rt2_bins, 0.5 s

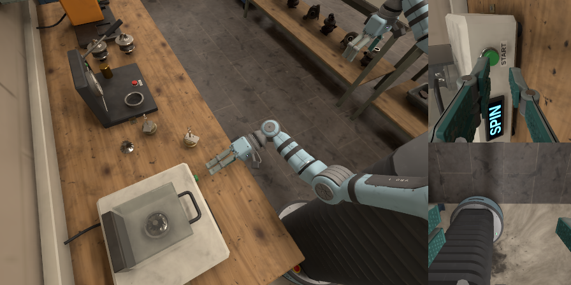R 553 -212 1126, 0 0 -100, 0 -100 0, 120. L 428 492 968, 0 91 -42, 0 -42 -91, 22. Camera 185 641 1620, 44 -26 -86, -46 -89 3

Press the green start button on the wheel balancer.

0 128 128 128 128 128 128 0 128 110 156 127 128 127 90
